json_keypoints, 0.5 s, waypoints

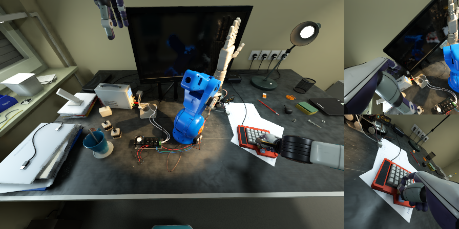R 390 -432 46, 0 0 -100, 83 -56 0, 0, tips 33 78 95, 29 110 116, 5 29 74, -8 26 69, -19 28 65. L 502 135 508, 0 0 -100, -100 0 0, 93, tips 15 10 122, 21 -103 119, 4 -105 123, -13 -106 119, -28 -102 98. Camera 126 -1 577, 68 -1 -73, -1 -100 0
{"right": {"points": [390.2, -432.4, 165.8, 381.8, -426.6, 45.8, 398.4, -437.8, 45.8], "thumb": [32.9, 77.8, 94.7], "index": [29.4, 110.3, 115.5], "middle": [5.3, 28.8, 73.7], "ring": [-8.4, 26.2, 68.5], "little": [-19.5, 28.5, 64.7]}, "left": {"points": [502.6, 134.5, 628.4, 445.9, 134.5, 508.5, 559.0, 134.6, 508.4], "thumb": [15.0, 9.7, 122.0], "index": [21.2, -103.4, 119.1], "middle": [4.0, -104.9, 122.9], "ring": [-12.5, -105.6, 119.4], "little": [-28.3, -101.5, 98.4]}}

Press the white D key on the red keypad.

{"right": {"points": [390.6, -432.4, 170.5, 382.1, -426.7, 50.5, 398.7, -437.8, 50.5], "thumb": [33.1, 78.1, 94.9], "index": [29.5, 110.2, 115.6], "middle": [5.3, 28.8, 73.6], "ring": [-8.7, 26.4, 68.5], "little": [-18.6, 28.6, 64.4]}, "left": {"points": [502.5, 134.6, 628.5, 445.8, 134.6, 508.6, 558.9, 134.6, 508.4]}}
